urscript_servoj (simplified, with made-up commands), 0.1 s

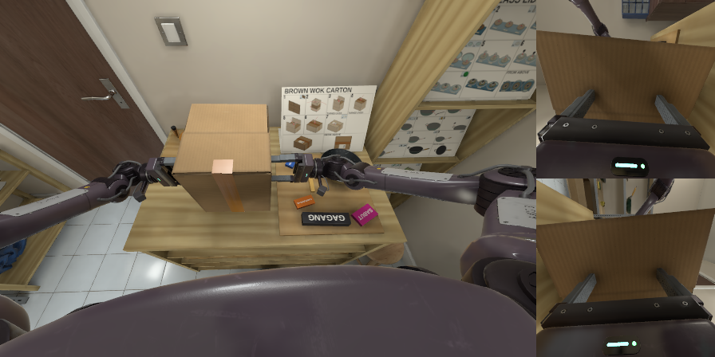R joints 63 57 -103 95 15 49 -31, 476 -61 1015, 7 100 0, -8 1 100, 110. L joints 65 61 -105 75 24 78 -20, 493 199 1015, -7 -100 0, 8 0 -100, 110. Torso joints 792. Base. Head -6 56. Camera 127 -7 1490, 55 -6 -83, -10 -99 0
right: servoj([1.0991, 1.0008, -1.8051, 1.6524, 0.2610, 0.8610, -0.5469])
right: rq_move(0)
left: servoj([1.1299, 1.0560, -1.8325, 1.3168, 0.4169, 1.3581, -0.3514])
left: rq_move(0)
set_torso([0.792])
set_base([0.000, 0.000, 0.0000])
set_head([-0.1033, 0.9776])

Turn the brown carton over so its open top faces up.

right: servoj([1.1564, 0.9824, -1.9110, 1.6542, 0.3452, 0.8393, -0.8866])
left: servoj([1.1343, 1.0314, -1.8982, 1.3008, 0.5836, 1.3422, -0.6149])
set_head([-0.1054, 0.9770])
